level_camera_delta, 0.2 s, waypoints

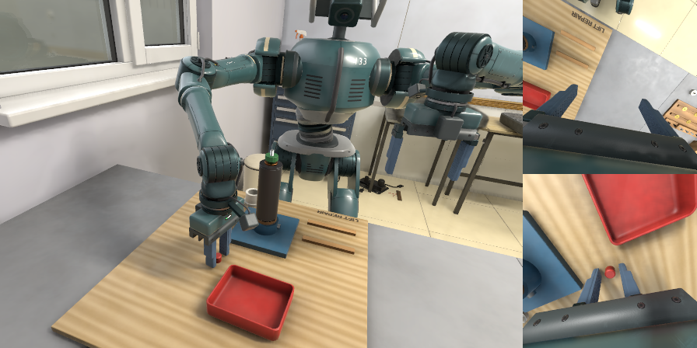R -61 428 464, -1 100 1, -52 0 -85, 33. L 325 226 506, 0 100 0, 100 0 -10, 110. Base. Camera 456, 3 45 89, 100 -7 0

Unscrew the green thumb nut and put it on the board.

R501475500500504500518 L500500500 B500500500
